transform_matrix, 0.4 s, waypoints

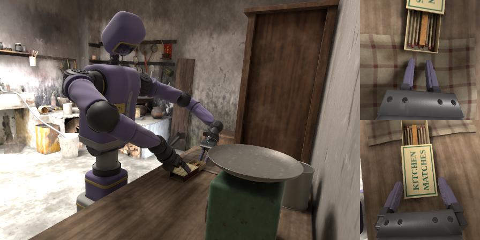R 334 67 42, 16 70 -70, 99 -10 12, 68. L 353 253 26, -6 -61 -79, -99 11 0, 20. Camera 711 -637 396, -48 86 -20, 87 49 6
right matrix: -0.009 0.988 0.155 0.334 0.707 -0.104 0.700 0.067 0.708 0.116 -0.697 0.042; gripper: 0.068
left matrix: -0.083 -0.994 -0.065 0.353 -0.784 0.105 -0.612 0.253 0.616 0.000 -0.788 0.026; gripper: 0.020

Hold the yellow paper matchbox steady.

right matrix: 0.048 0.995 0.084 0.334 0.703 -0.094 0.705 0.068 0.710 0.025 -0.704 0.031
